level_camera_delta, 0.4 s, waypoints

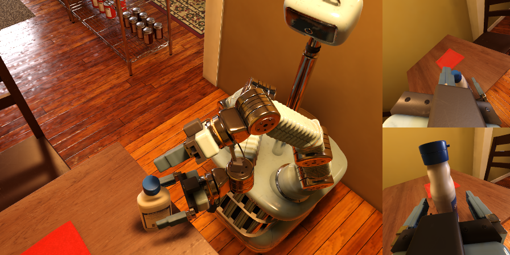R -85 766 385, -94 14 -30, -30 0 95, 94. L -60 589 389, -86 42 -27, 3 58 81, 0. Camera 871, 0 77 64, 100 0 0

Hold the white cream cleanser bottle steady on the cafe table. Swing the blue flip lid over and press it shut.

R578494525500500500500 L558485495500500500501
